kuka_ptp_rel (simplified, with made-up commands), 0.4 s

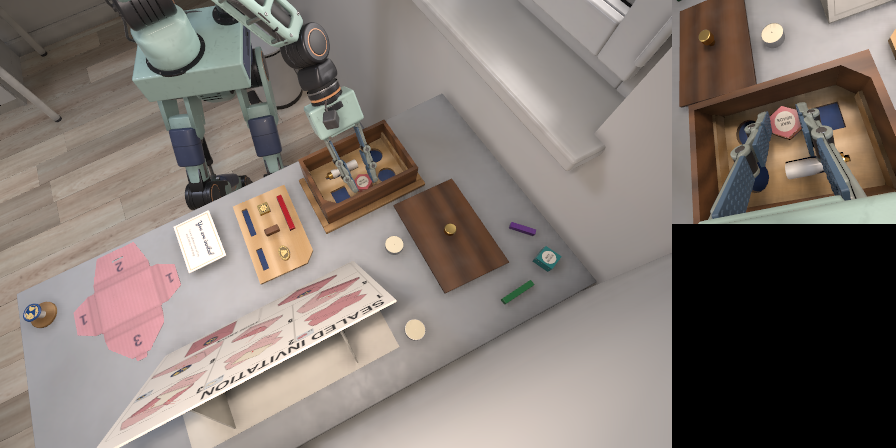R joints -23 35 38 122 78 -34 124, 407 408 49, 52 27 -81, 35 -93 -8, 35. Torso joints 268. Base. Camera 810 380 748, -39 -5 -92, 10 99 -9

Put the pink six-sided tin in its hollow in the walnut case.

PTP_REL {A1 -4.14, A2 1.99, A3 -1.07, A4 -0.73, A5 -0.53, A6 -6.01, A7 0.79}
GRIP(28.8)
